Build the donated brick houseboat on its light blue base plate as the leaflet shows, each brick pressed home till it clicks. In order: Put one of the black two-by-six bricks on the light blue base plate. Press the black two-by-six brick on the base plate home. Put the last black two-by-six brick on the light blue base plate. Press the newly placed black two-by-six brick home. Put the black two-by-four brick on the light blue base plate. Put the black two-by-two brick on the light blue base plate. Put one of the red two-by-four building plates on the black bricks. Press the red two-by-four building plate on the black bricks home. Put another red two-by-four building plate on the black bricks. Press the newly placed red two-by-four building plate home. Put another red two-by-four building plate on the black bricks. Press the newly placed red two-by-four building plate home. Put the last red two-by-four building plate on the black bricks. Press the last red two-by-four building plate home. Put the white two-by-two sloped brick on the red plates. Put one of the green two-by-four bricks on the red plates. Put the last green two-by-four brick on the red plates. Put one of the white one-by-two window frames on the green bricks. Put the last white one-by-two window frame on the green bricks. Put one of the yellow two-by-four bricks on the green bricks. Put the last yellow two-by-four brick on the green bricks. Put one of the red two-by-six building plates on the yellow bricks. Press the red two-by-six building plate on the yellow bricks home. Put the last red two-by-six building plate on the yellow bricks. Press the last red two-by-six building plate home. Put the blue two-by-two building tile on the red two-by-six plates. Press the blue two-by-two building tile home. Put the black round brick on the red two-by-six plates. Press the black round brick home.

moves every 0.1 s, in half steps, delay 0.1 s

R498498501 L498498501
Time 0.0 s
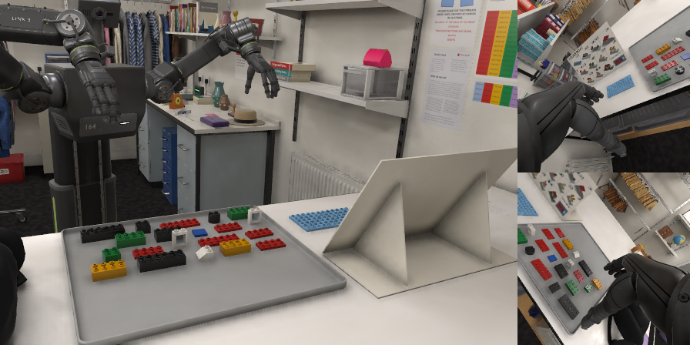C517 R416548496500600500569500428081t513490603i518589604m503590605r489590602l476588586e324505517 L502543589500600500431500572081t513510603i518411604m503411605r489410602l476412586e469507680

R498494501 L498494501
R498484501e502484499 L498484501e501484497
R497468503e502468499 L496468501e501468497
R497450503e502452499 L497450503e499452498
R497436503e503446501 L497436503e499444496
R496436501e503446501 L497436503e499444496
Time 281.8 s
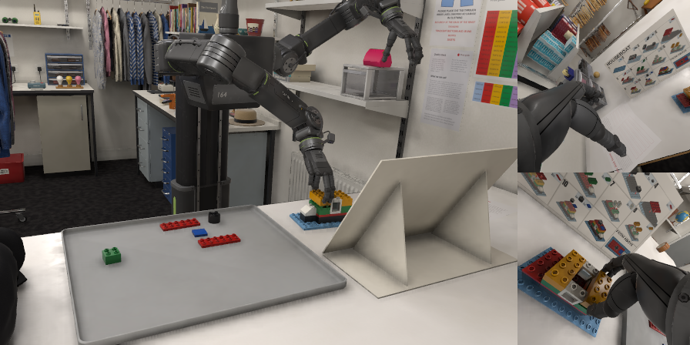C517 R546600527500600500532500405058t512505604i521575605m505575605r492536547l482535543e477516527 L601514579500600500441500581081t513510603i518411604m503411605r489410602l476412586e581478673

R498510501
R496510501
R496512501
R496514501
hold
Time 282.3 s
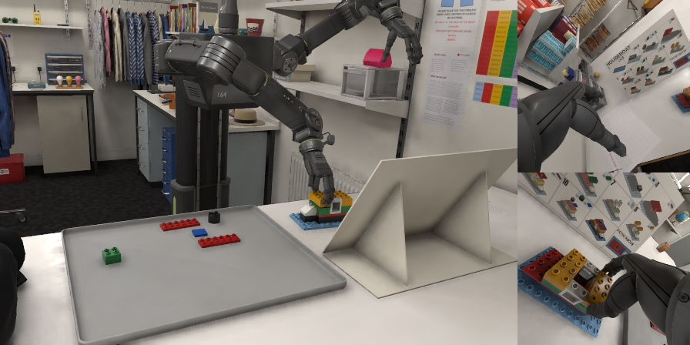C517 R546601527500600500532500405058t513505604i520575605m505575605r492536547l482535543e477517527 L601514579500600500441500581081t513510603i518411604m503411605r489410602l476412586e581478673

hold
hold
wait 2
R496514501t504540491i499478498m500480497
Rt504542490
R496520501t504542489i498477498m500479496
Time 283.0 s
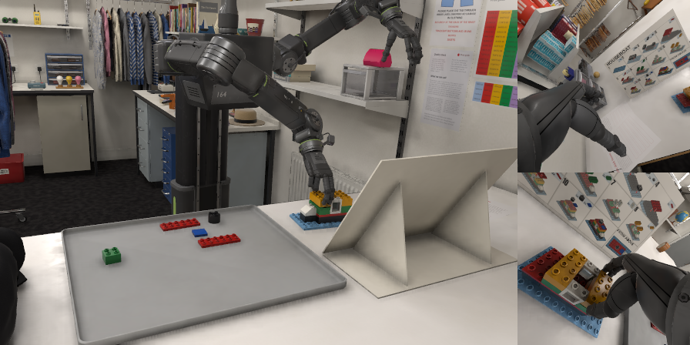C517 R546601527500600500532500405057t513505604i520575605m505575604r492536547l482535543e477518527 L601514579500600500441500581081t513510603i518411604m503411605r489410602l476412586e581478673

R496524501
R496526501
R496524501
hold
R496526500
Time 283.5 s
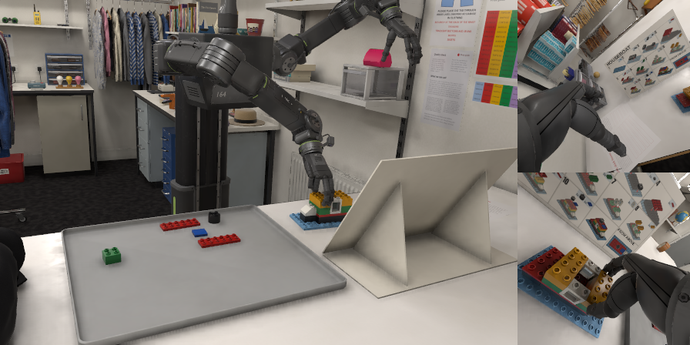C517 R546602527500600500532500405057t513505604i520575605m505575604r492536547l482535543e478519527 L601513579500600500441500581081t513510603i518411604m503411605r489410602l476412586e581478673

hold
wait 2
R496512501t503540491i499479498m500481497
R496502501t502530495i499485499m500486498
R498500501t500510500i500495500m500495500
Rt500499500i500501500m500500501
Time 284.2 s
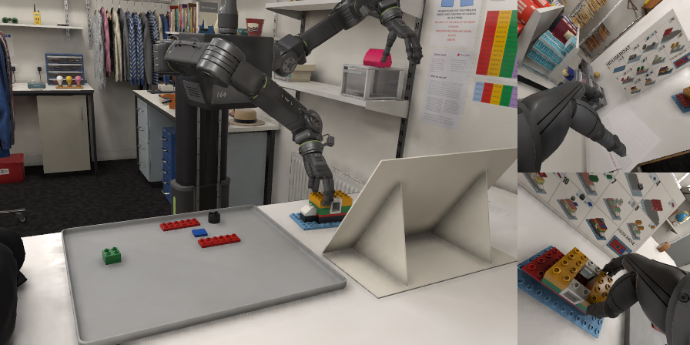C517 R546602527500600500532500405058t513504604i520575605m505575604r492536547l482535543e477519527 L601514579500600500441500581081t513510603i518411604m503411605r489410602l476412586e581478673

R496502501t500499500m500501500
Rt500499500i500502500m500502500
Rt500499500i500502500m500502500
Rt500495499i500506500m500505500r500499501l500500501
Rt500493499i500507500m500508500r500498503l501498502
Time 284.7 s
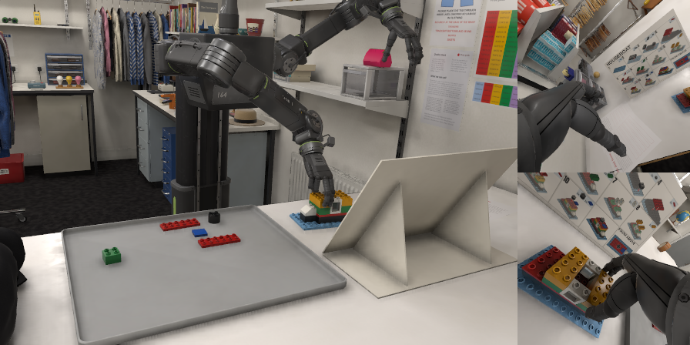C517 R546603527500600500533500405064t512501604i520578605m505578605r492536547l482535543e477519527 L601514579500600500441500581081t513510603i518411604m503411605r489410602l476412586e581478673

Rt500496500i500505500m500506500r500499505l500498504
Rt500499501i499500500m500501500r500499504l500499503
Rt500501501i500498500m500497500
Ri500498500r500500502l500500501
Rt500501500r500500502l500500501
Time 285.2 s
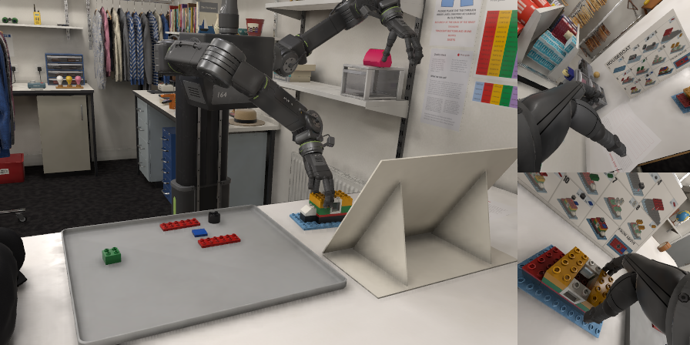C517 R546603527500600500533501405073t512496604i520582605m505582605r492534552l482533547e477519527 L601514579500600500441500581081t513510603i518411604m503411605r489410602l476412586e581478673

hold
Rr500500502l501500501
Rl501500502
R496496501
R496484501
R496470501l500500501e497480499
R497460499e495474498
R497460499e496470500
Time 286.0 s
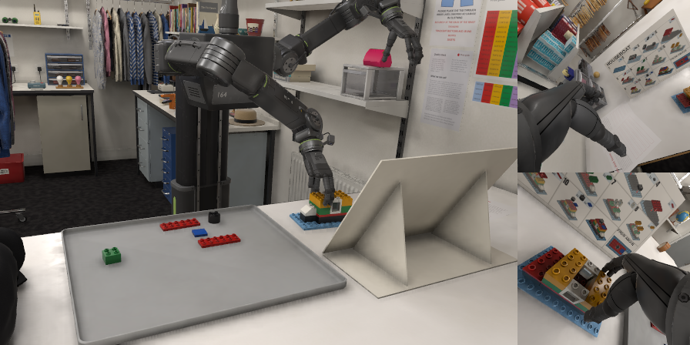C517 R546601527500600500533500405072t512497604i520581605m505581605r492534555l482533550e477517526 L601514579500600500441500581081t513510603i518411604m503411605r489410602l476412586e581478673

R496474500e498480501
R496486501e498490501
hold
hold
hold
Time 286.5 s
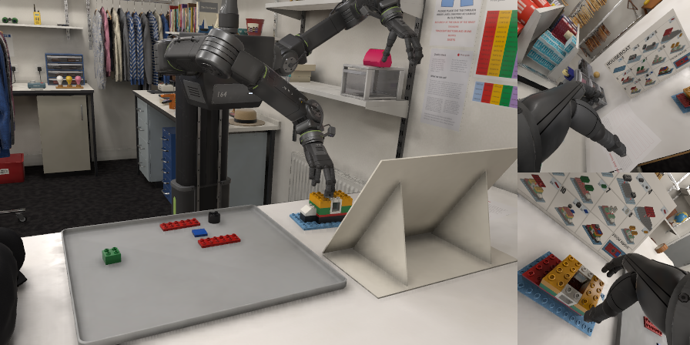C517 R546595527500600500533500405072t512497604i520581605m505581605r492534555l482533550e476513526 L601514579500600500441500581081t513510603i518411604m503411605r489410602l476412586e581478673

hold
Ri499501500m500495500
Rt500497500i496504500m499481494
Rt500494499i494506499m499463478
Rt500493499i494506499m500465465
Rm501478467
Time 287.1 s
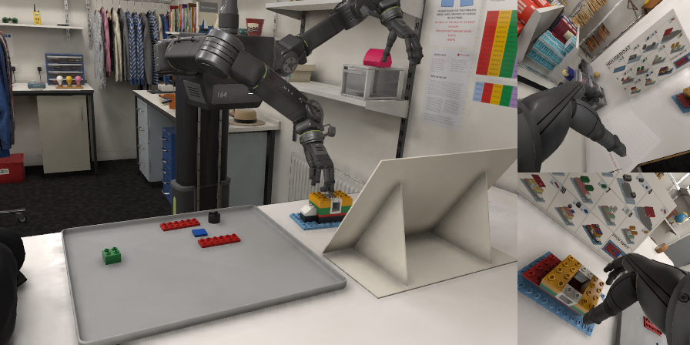C517 R546595527500600500533500405063t512493604i515587605m504551591r492534555l482533550e476513526 L601514579500600500441500581081t513510603i518411604m503411605r489410602l476412586e581478673

Rm501492480
hold
Rm500499497
R496496500t501503501i500493502
R490488495t501508501i500487495
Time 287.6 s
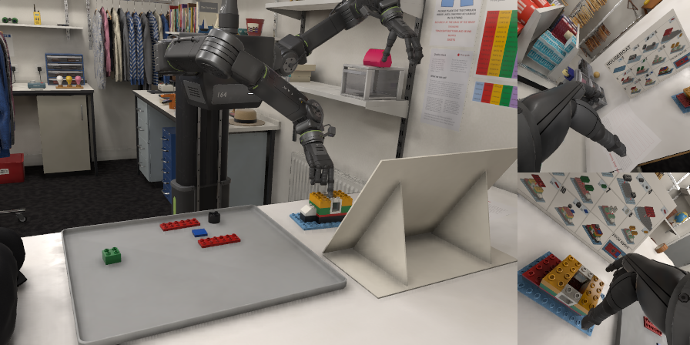C517 R546595527500600500533501405061t512489603i513589604m505537563r492534555l482533550e476513526 L601514579500600500441500581081t513510603i518411604m503411605r489410602l476412586e581478673

R481476490t500510498i500485490
R459472477500498500500t500512492i500488486
R437476464500496500500t500512487i501490491
R410484449t500511489i500496497e413476463
R393494438500496500500t500508493i500496499e398480462
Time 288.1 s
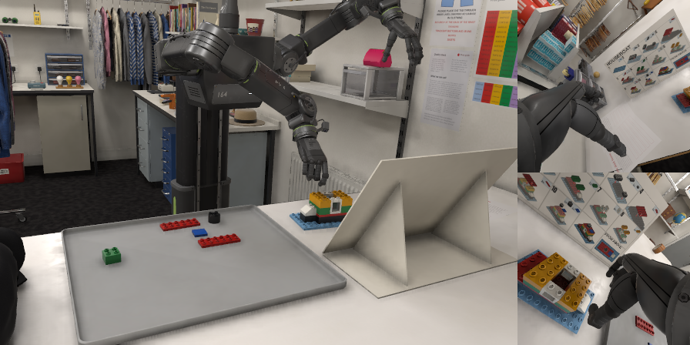C517 R539591523500600500534500406032t513507595i513567592m505536563r492534555l482533550e470510523 L602514579500600500441500581081t513510603i518411604m503411605r489410602l476412586e581478673

R384500431500496500500t500503498i500498500e388484465
R381504430500494500500t500502499i500499500e375504469
R381504430500494500500t500504499i500498499m500500499l500500499e360516474
R381506430t500502500i500499500l501500500e350538482
R379506430500496500500i500500501l500500501e344550495
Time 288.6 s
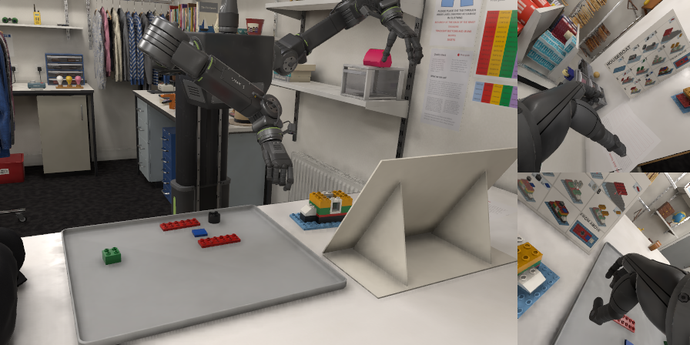C517 R515591508500600500537500407023t513514590i513564591m505536562r492534555l482533550e445508516 L601514579500600500441500581081t513510603i518411604m503411605r489410602l476412586e581478673

R379508429500496500500i500501500l500500501
R381514430500494500500m500500501e364538520
R384524433e386536526
R401548443500496500500e412536523
R420568453498496501500
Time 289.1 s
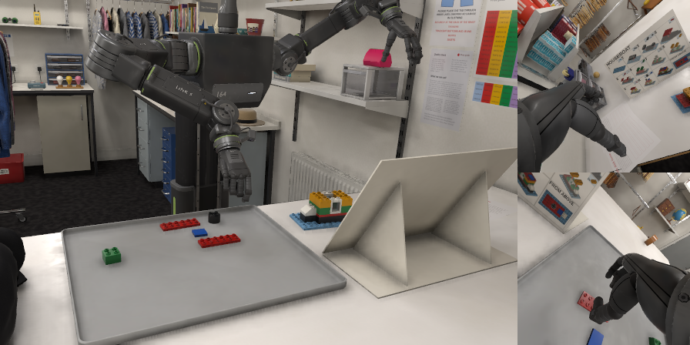C517 R491595493501600501541500409024t513514591i513565591m505536563r492534555l482533551e414517517 L601514579500600500441500581081t513510603i518411604m503411605r489410602l476412586e581478673

R447578469498496501500
R468578482498496501500
R485564493
R493548498
R497528503
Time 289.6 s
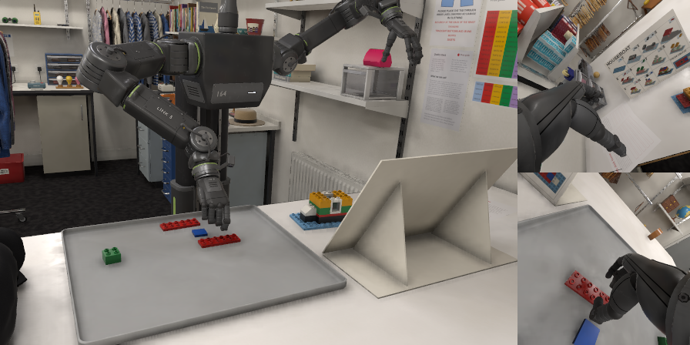C517 R481610487500600500543500410024t513514591i513565591m505536563r492534555l482533551e408524519 L601514579500600500441500581081t513510603i518411604m503411605r489410602l476412586e581478673

R499512503
hold
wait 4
R501498502
R501498504
hold
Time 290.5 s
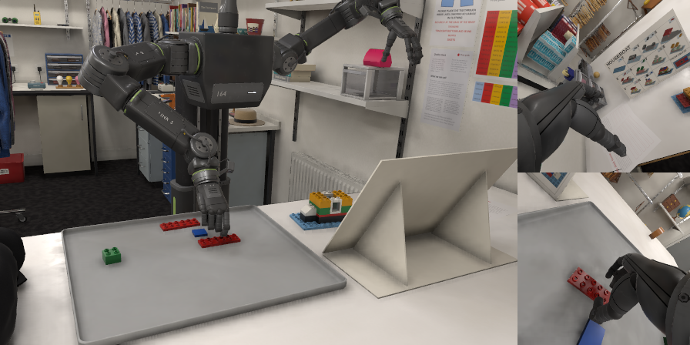C517 R482613487500600500543500410024t513514591i513565591m505536563r492534555l482533551e409526519 L601514579500600500441500581081t513510603i518411604m503411605r489410602l476412586e581478673

hold
hold
R501510502500498500500
R501522502
R501532502
R501532502e519512495
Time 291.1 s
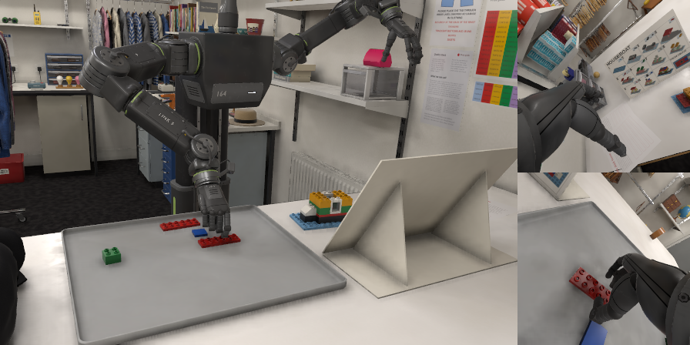C517 R482614487500600500544500410024t513514591i513565591m505536563r492534555l482533551e410527519 L601514579500600500441500581081t513510603i518411604m503411605r489410602l476412586e581478673

R501528502
R499520503
R499512503
Ri500500501
hold
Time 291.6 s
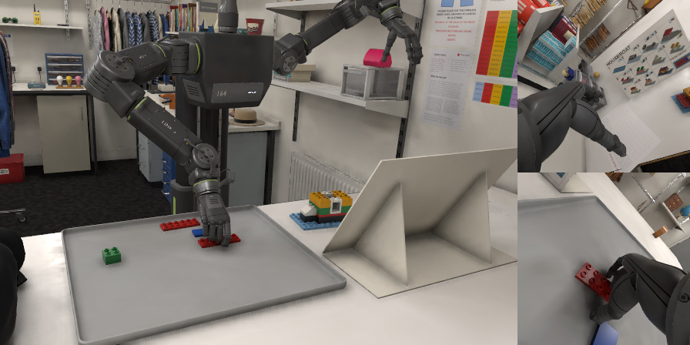C517 R482619487500600500544500410024t513514590i513565591m505536563r492534555l482533551e412529518 L601514579500600500441500581081t513510603i518411604m503411605r489410602l476412586e581478673

Rt501502500i500498501
Rt501504500i500496501
hold
Ri501496501
Ri500496501
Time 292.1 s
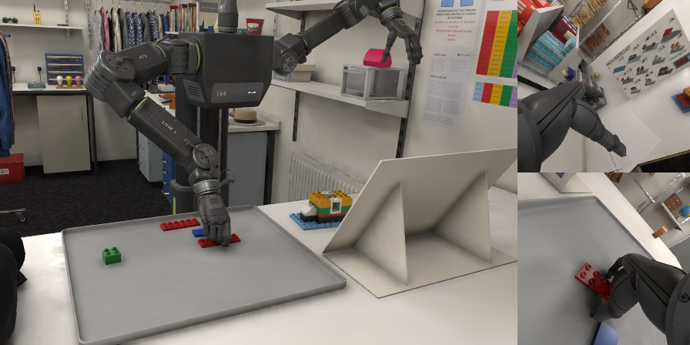C517 R482619487501600500544499410020t514517590i514563591m505536563r492534555l482533551e412529518 L601514579500600500441500581081t513510603i518411604m503411605r489410602l476412586e582478673

Rt500501501i500496501
Ri500500501
Rt501504499i501495499m500500498r500500499l500500499
Rt501511497i502489496m500500497r500500498l500500498
Rt502515495i503484494r500500497l501500498
Ri502486494m500500497l501500498
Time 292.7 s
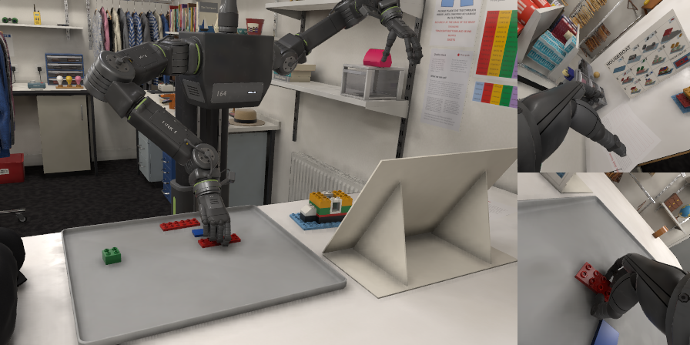C517 R482619487501600500544500410016t514519590i514559590m505537561r492534554l482533550e412529518 L601514579500600500441500581081t513510603i518411604m503411605r489410602l476412586e581478673

Rt502516495i503484494r500500498l501500498
Rt502517494m500500497r500500498l500500498
Rr500500498l500500498
hold
Rm500500497r500500498l500500498
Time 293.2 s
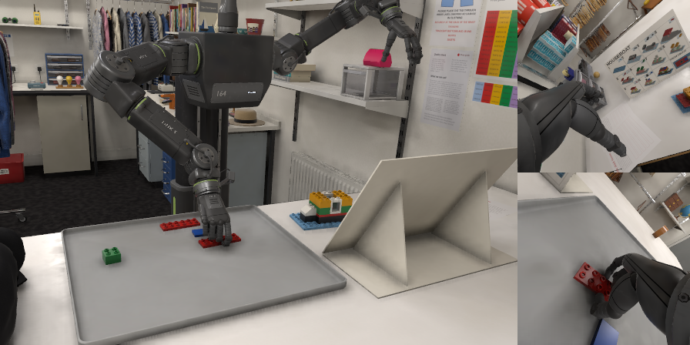C517 R482619487500600500544500410016t514520590i517559591m505537557r492534551l482533546e412529518 L601514579500600500441500581081t513510603i518411604m503411605r489410602l476412586e582478673

hold
R499496503
R499484503i500484493m500501498r500501498l500501499
R499464503e479492506
R499442503e473488508
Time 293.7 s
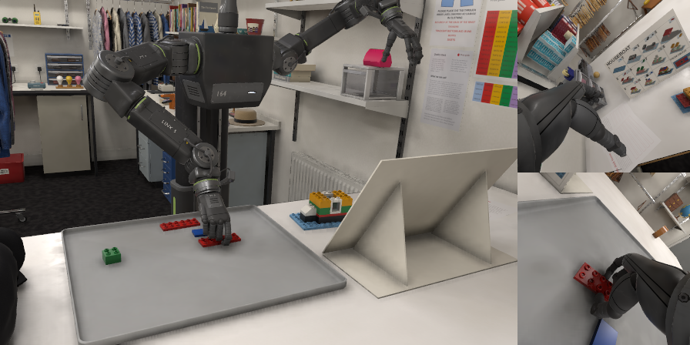C517 R482618487500600500544500410016t514520591i515559591m505537553r492534548l482534544e412529518 L601514579500600500441500581081t513510603i518411604m503411605r489410602l476412586e582478673

R502420506e475476507
R511402513500502500500r499501499l500501499e482464505
R535398525500504500500e503460497 Le499494498
R561406541e527466487
R584432558501504502500e564474476
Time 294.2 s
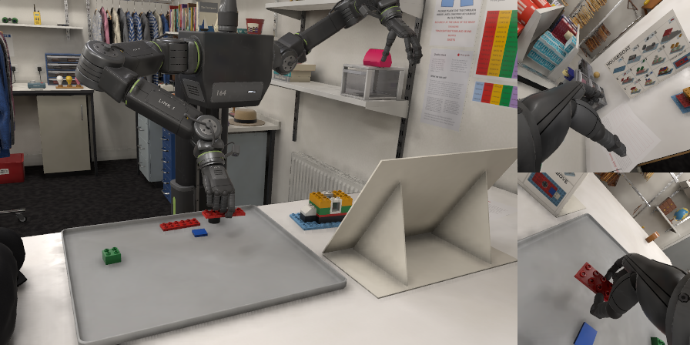C517 R485600489501600500542499409016t515520591i514559591m505538553r491535547l482535543e407523520 L601513579500600500441500581081t513510603i518411604m503411605r489410602l476412586e582477673

R601456569501504502500
R610476576500506500500e612486474
R613488579e624494478
R613492579500504500500e632500486
R611494578502504499500e632502497
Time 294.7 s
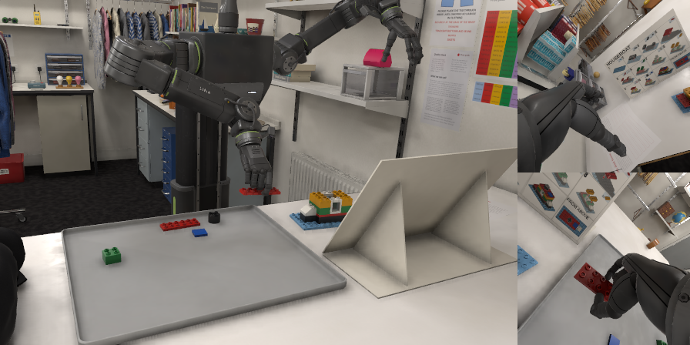C517 R507593504500600500539500408016t515520591i514559591m505538553r491535547l482535543e425519515 L601514579500600500441500581081t513510603i518411604m503411605r489410602l476412586e581477673

R611494578502504499500e642484508
R611492578502504499500e654462523
R613492577499504498500e653452536
R610492576499506498500e650456550
R605496573e632478555
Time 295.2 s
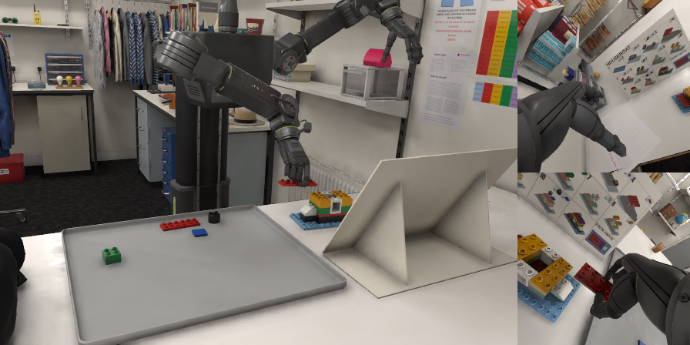C517 R532592520500600500536500407016t515520591i514559591m505538553r491535547l482535543e456515517 L601514579500600500441500581081t513510603i518411604m503411605r489410602l476412586e581477673

R597500568500504500500
R580512557
R560522546499502498500
R537528529499502498500
R516530515
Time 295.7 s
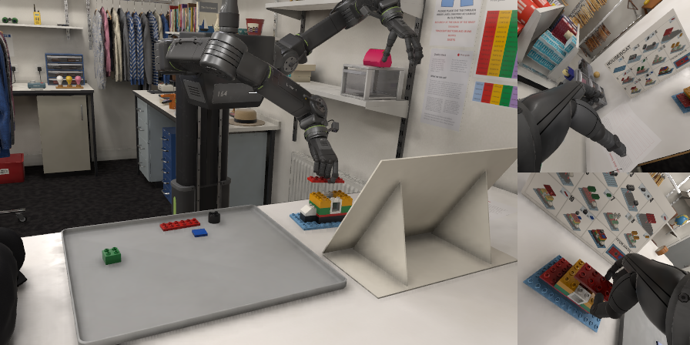C517 R550594533500600500534500406016t515520591i514559591m505538553r491535547l482535543e478515527 L601514579500600500441500581081t513510603i518411604m503411605r489410602l476412586e581477673

R504520505
hold
hold
hold
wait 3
R496500500
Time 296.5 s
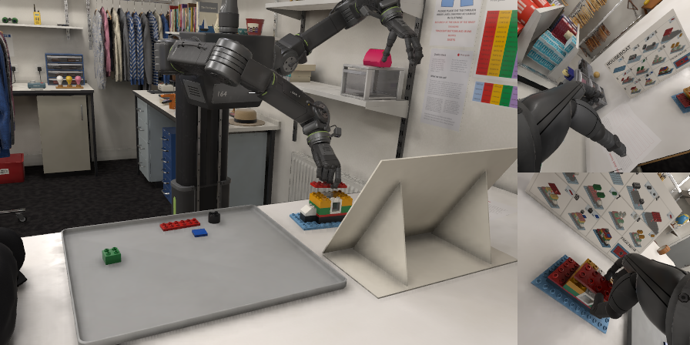C517 R552597534500600500533500406016t515520591i514559591m505538553r491535547l482535543e481518529 L601514579500600500441500581081t513510603i518411604m503411605r489410602l476412586e581477673

hold
hold
R496498500
hold
Rt500517493r500501500
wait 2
R497510499507498495500
R497520497512496491500
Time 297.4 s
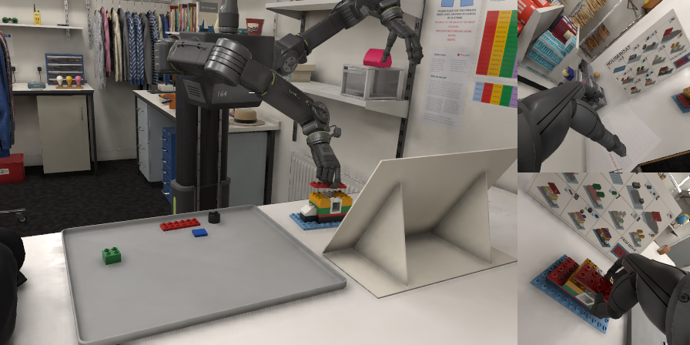C517 R552597534500600500533500406016t514520591i514559591m505538553r491536547l482535543e481518529 L601514579500600500441500581081t513510603i518411604m503411605r489410602l476412586e581477673

R497524497512496491500e488514490
R497520499
R498512501
Rt500513495i502487495
Rt500505499i501495499
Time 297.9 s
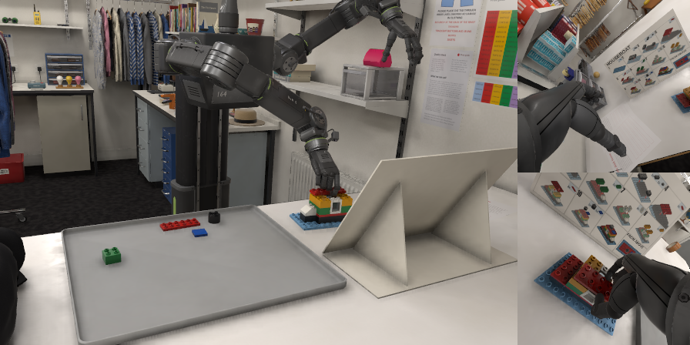C517 R552601534504600506535504406016t514520591i514559591m505538553r491536547l482535543e479520528 L601514579500600500441500581081t513510603i518411604m503411605r489410602l476412586e581477673

R498502501t500499500i500501500
Rt500498500
Rt500498500i500502500
Rt500497500i500502500
Rt499496500i499504500
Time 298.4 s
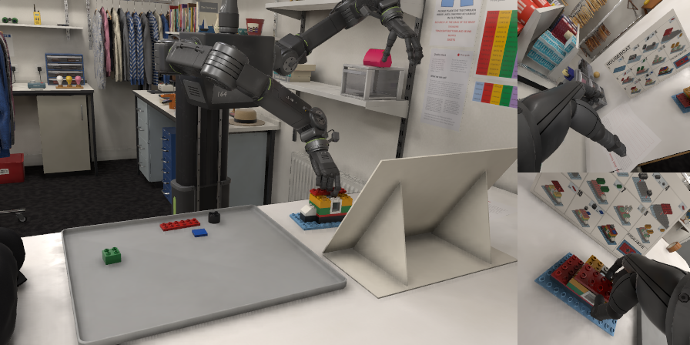C517 R552602534504600506535504407019t513518591i514561591m505538553r491536547l482535543e479521528 L601514579500600500441500581081t513510603i518411604m503411605r489410602l476412586e581478673

Rt500497500m500500501r500500501l500500501
R496498501m500499505r500499504l501498502
Rm500498506r500499503l500498504
Rm500499506r500499505l500499503
Rm500500505r500500503l500500502
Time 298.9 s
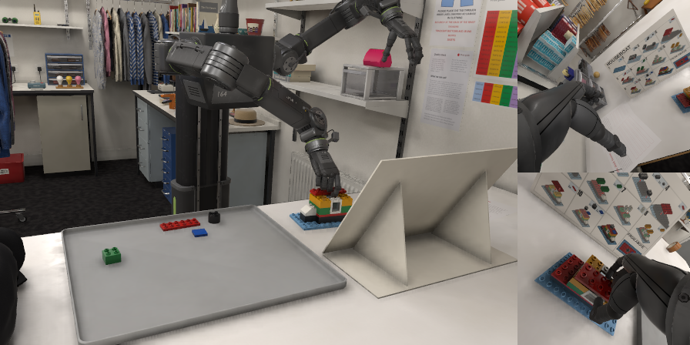C517 R552602534504600506535504407024t513514591i513565591m505536558r492535550l482533546e479521528 L601514579500600500441500581081t513510603i518411604m503411605r489410602l476412586e581478673

Rr500500503l501500501
Rl501500501
Rr500500502l500500501
Rl500500501
R496496501l500500501
R496486501r500499501l500500501
R496476501498500501500l500500501
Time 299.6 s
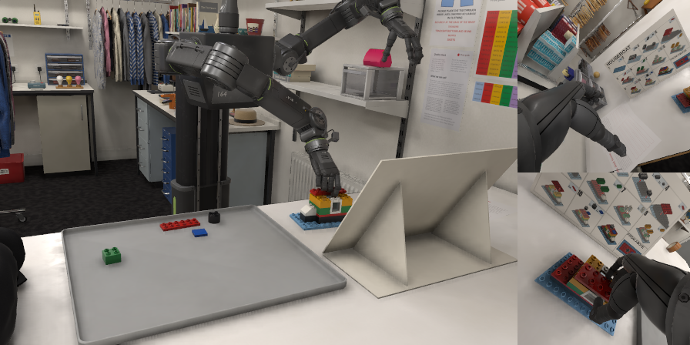C517 R552601534504600506535504407024t513514591i513565591m505536562r492535555l482533549e479521528 L601514579500600500441500581081t513510603i518411604m503411605r489410602l476412586e581478673

R498474501493500505500
R500478500488500509500l501500501
R500486500488500509500
hold
hold
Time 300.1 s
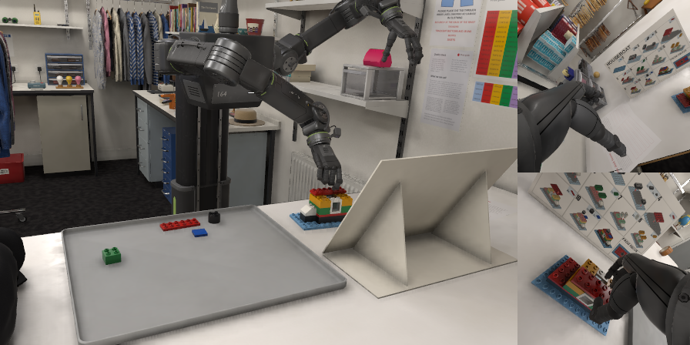C517 R552597534500600500535500406024t513514591i513565591m505536562r492534556l482533550e481518529 L601514579500600500441500581081t513510603i518411604m503411605r489410602l476412586e581478673

Rt500503499i500497500
Rt501505499i501495500
hold
Ri501495500
R498500501i500495500
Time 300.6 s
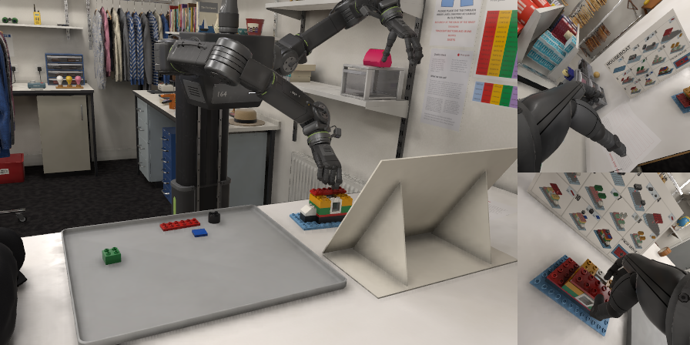C517 R552597533500600500535500406017t514518590i514560591m505536562r492534556l482533550e481518529 L601514579500600500441500581081t513510603i518411604m503411605r489410602l476412586e581477673

Rt500502500
Rt500503500
Rt500504500
Rt500502500i501497499
Ri500500501
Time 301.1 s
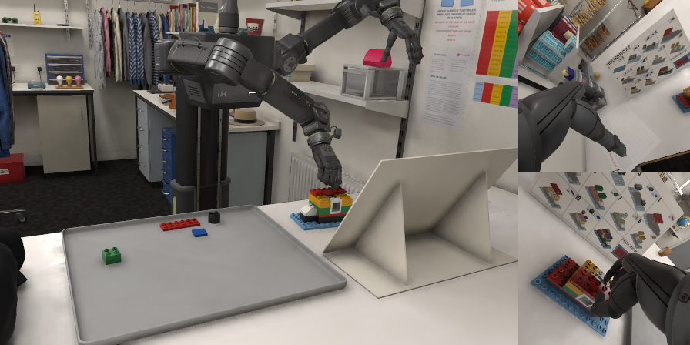C517 R552597533500600500535500406011t514522590i514556591m505536562r492534556l482533550e481518529 L601514579500600500441500581081t513510603i518411604m503411605r489410602l476412586e581477673

R496498501499492498500t500501500i500498500
R496498501500458500500i499501500
R496498501502416499500i500501500e437514458
R496498500502386499500e414518447
R495498498502372499500t500499500
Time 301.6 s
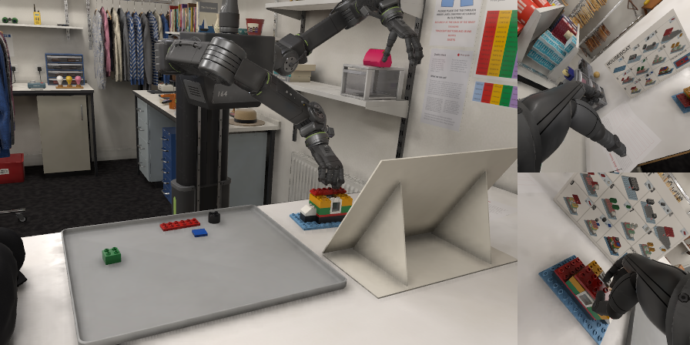C517 R552597534499600500560501420010t514524590i514555592m505536562r492534556l482533550e478518527 L602514579500600500441500581081t513510603i518411604m503411605r489410602l476412586e581477673

R495500498499368498500e440482472
R496498501502370499500
R496498501501388497500
R502492499500410496500
R503492497500428494500e483538489
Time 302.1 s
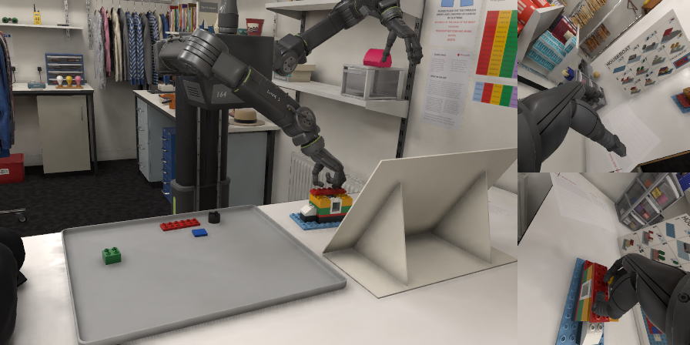C517 R551598534498600500600502498011t514523590i515556592m505536562r492534556l482533550e467514521 L601514579500600500441500581081t513510603i518411604m503411605r489410602l476412586e581478673

R501494497500438496500e468584482
R495498498504456499500
R493500498502476499500
hold
hold
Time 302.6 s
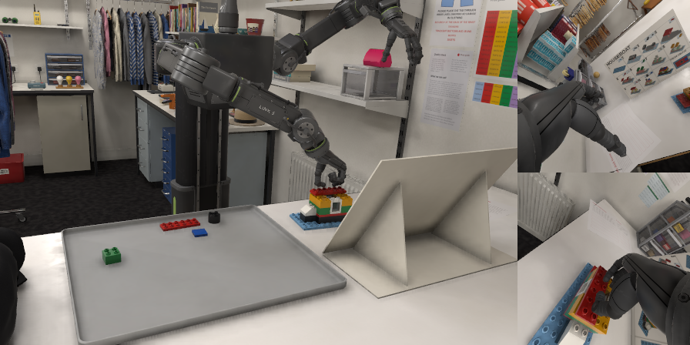C517 R552597533500600500595500532011t514523590i515556592m505536562r492534556l482533550e463523519 L601514579500600500441500581081t513510603i518411604m503411605r489410602l476412586e581477673

hold
hold
hold
R496498500
hold
